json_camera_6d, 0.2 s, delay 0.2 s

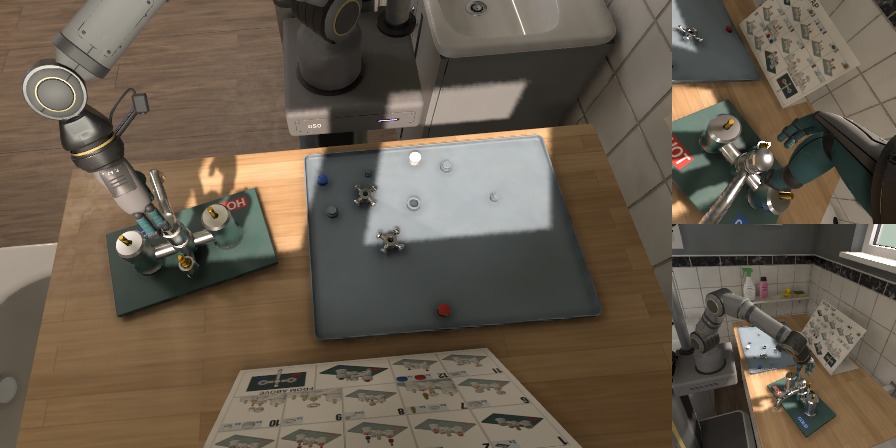R -283 -19 667, -2 32 95, 45 85 -27, 44, tips 13 11 105, 20 67 105, 5 68 105. Base. Camera 1600, -3 -41 -91
{"arm": {"position": [-0.283, -0.019, 0.667], "rotation": [0.890, -0.425, 0.163, 0.455, 0.848, -0.273], "gripper": 0.044, "thumb": [0.013, 0.011, 0.105], "index": [0.020, 0.067, 0.105], "middle": [0.005, 0.068, 0.105]}, "base": [0.000, 0.000, 0.000]}

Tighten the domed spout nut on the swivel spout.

{"arm": {"position": [-0.281, -0.004, 0.701], "rotation": [0.890, -0.424, 0.165, 0.455, 0.848, -0.273], "gripper": 0.044, "thumb": [0.012, 0.011, 0.105], "index": [0.020, 0.067, 0.105], "middle": [0.005, 0.067, 0.105]}, "base": [0.000, 0.000, 0.000]}
